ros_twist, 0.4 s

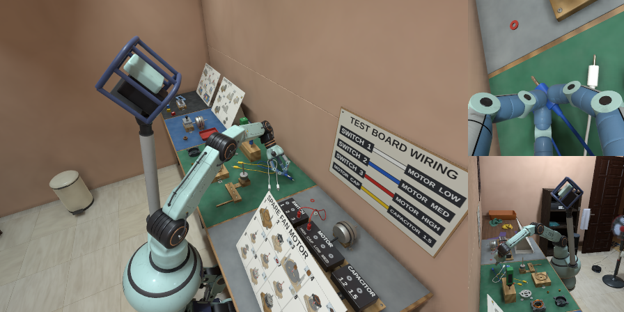R 559 212 72, 21 -64 -74, -57 54 -62, 5, tips 0 -7 141, 12 4 143, -11 3 143. Base. Camera 101 -639 899, 18 78 -59, 95 -29 -9

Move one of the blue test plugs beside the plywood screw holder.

twist: {linear: {x: -0.069, y: -0.020, z: 0.005}, angular: {x: 0.05, y: -0.05, z: -0.32}}
gripper: {position: 0.000}
thumb: {thumb_x: 0.000, thumb_y: 0.000, thumb_z: 0.000}
index: {index_x: 0.000, index_y: 0.000, index_z: 0.000}
middle: {middle_x: 0.000, middle_y: 0.000, middle_z: 0.000}
cmd_vel: {linear: {x: 0.000, y: 0.000}, angular: {z: 0.000}}
